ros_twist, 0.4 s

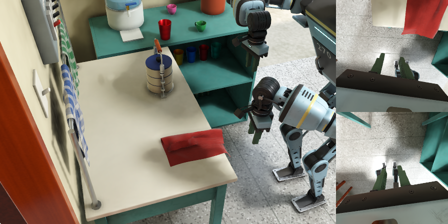R 433 -79 310, -1 0 -100, 18 -98 0, 30. L 567 224 243, 6 1 -100, -18 -98 -2, 40. Base. Camera 1065 923 1145, -18 -70 -69, -96 28 -3

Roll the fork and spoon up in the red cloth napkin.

right_twist: {linear: {x: 0.000, y: 0.000, z: 0.000}, angular: {x: 0.00, y: 0.00, z: 0.00}}
right_gripper: {position: 0.030}
left_twist: {linear: {x: -0.009, y: -0.030, z: -0.008}, angular: {x: 0.08, y: -0.23, z: -0.69}}
left_gripper: {position: 0.040}
cmd_vel: {linear: {x: 0.000, y: 0.000}, angular: {z: 0.000}}
